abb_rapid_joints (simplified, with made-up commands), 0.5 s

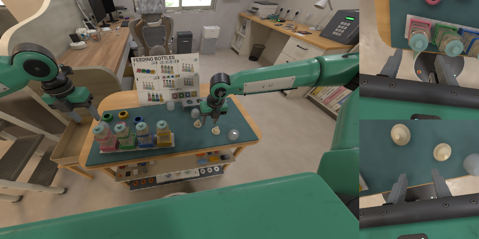R joints 110 49 -117 123 -86 73 -106, 475 -212 819, 1 0 -100, -5 -100 0, 45. L joints 103 62 -89 121 101 -97 57, 476 285 937, 0 0 -100, -5 -100 0, 60. Torso joints 492. Base. Camera 131 -12 1279, 64 -10 -76, -15 -99 0
T_ROB_R: MoveAbsJ [109.9,48.9,-117.5,123.1,-86.0,72.5,-106.2], v10, fine, tool0;
T_ROB_R: g_MoveTo 44.9;
T_ROB_L: MoveAbsJ [102.5,61.9,-89.0,121.1,101.2,-96.8,57.2], v10, fine, tool0;
T_ROB_L: g_MoveTo 60.0;
Set_torso [491.7];
Set_base [0.0,0.0,0.0];

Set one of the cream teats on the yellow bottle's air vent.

T_ROB_R: MoveAbsJ [108.9,57.2,-120.7,122.5,-89.9,72.0,-114.2], v150, fine, tool0;
T_ROB_R: g_MoveTo 47.9;
T_ROB_L: MoveAbsJ [102.6,61.8,-89.0,121.0,101.2,-96.9,57.1], v10, fine, tool0;
